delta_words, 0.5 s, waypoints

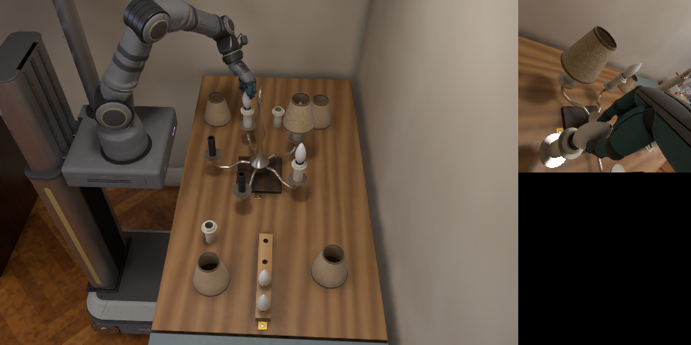R -31 931 1135, 1 100 0, 62 0 -79, 14, tips 11 20 105, 15 54 105, 6 38 58. Base. Camera 1165, 0 76 65, 100 -1 0

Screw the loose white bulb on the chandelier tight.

R right 0 open 7t499496500i501505500m500500499 B500500500
